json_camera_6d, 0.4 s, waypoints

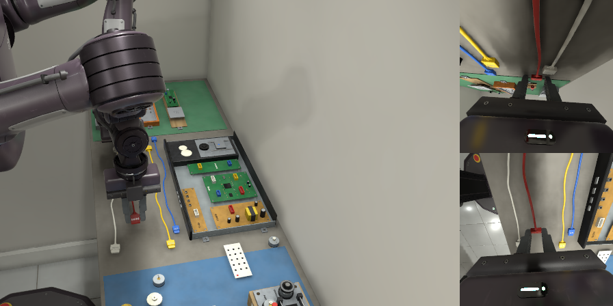R -210 139 1020, -6 83 55, 95 -12 28, 21. L -306 -42 1304, -24 16 96, -96 10 -25, 34. Base. Camera 774, 7 -80 -59
{"right": {"position": [-0.210, 0.139, 1.020], "rotation": [-0.297, -0.539, 0.788, 0.953, -0.120, 0.278], "gripper": 0.021}, "left": {"position": [-0.306, -0.042, 1.304], "rotation": [0.136, 0.981, -0.135, -0.962, 0.099, -0.254], "gripper": 0.034}, "base": [0.000, 0.000, 0.000]}

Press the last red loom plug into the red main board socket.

{"right": {"position": [-0.210, 0.139, 1.020], "rotation": [-0.297, -0.538, 0.789, 0.953, -0.119, 0.277], "gripper": 0.000}, "left": {"position": [-0.306, -0.041, 1.304], "rotation": [0.141, 0.980, -0.143, -0.962, 0.101, -0.255], "gripper": 0.000}, "base": [0.000, 0.000, 0.000]}
